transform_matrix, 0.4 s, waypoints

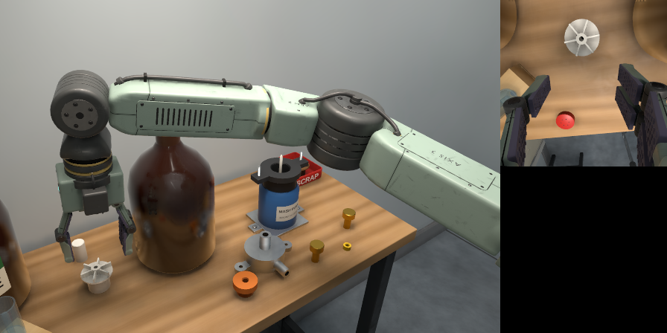R 617 538 127, 6 7 -100, 12 -99 -6, 73. Base. Camera 50 493 584, 81 -30 -51, -33 -94 3
matrix: 0.991 0.118 0.061 0.617 0.114 -0.991 0.068 0.538 0.068 -0.061 -0.996 0.127; gripper: 0.073
base: 0.000 0.000 0.000

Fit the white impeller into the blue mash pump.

matrix: 0.986 0.169 -0.003 0.660 0.169 -0.986 0.005 0.554 -0.002 -0.005 -1.000 0.081
